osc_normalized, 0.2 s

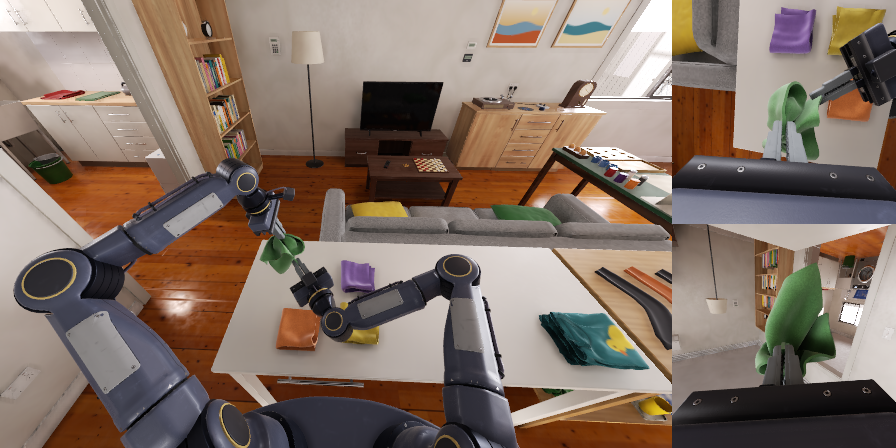R 484 147 1050, 81 59 1, -58 80 -16, 3. L 525 195 1135, 20 -22 -95, -98 -3 -20, 6. Base. Camera 58 6 1595, 75 4 -66, 5 -100 0

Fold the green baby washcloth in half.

[-0.002, -0.024, -0.015, -0.033, -0.019, 0.031, 0.96, -0.002, -0.003, 0.000, 0.002, -0.003, -0.001, 0.93, 0.000, 0.000, 0.000]
